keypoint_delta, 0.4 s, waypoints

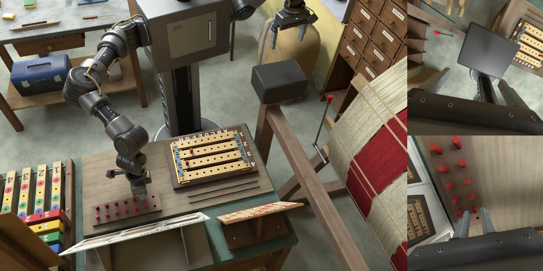R -244 1060 590, 0 100 0, -24 0 97, 25. L 295 734 1038, 0 100 0, -92 0 -40, 110. Base. Camera 1129, -1 78 63, 100 2 0

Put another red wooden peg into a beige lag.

R499523498 L500500500 B500500500
